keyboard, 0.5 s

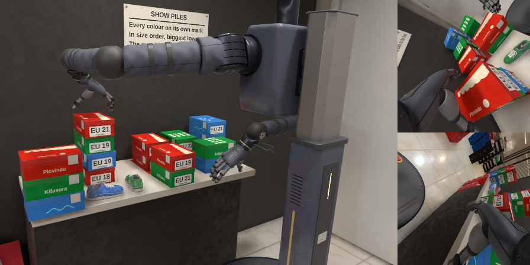R 140 483 1255, -20 91 35, -76 9 -65, 96, tips 15 -25 115, 21 119 116, 4 120 117, -13 120 113, -27 112 96. L -409 220 1242, -32 91 28, -79 -9 -60, 96, tips 15 25 115, 21 -119 116, 4 -119 117, -12 -120 114, -28 -114 95. Base. Camera 508, 1 23 97, 100 -4 0

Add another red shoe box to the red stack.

R> x1 L> f22 thumb 0 -2 2 index 0 3 3 middle 0 4 3 ring 0 5 3 little -1 10 8
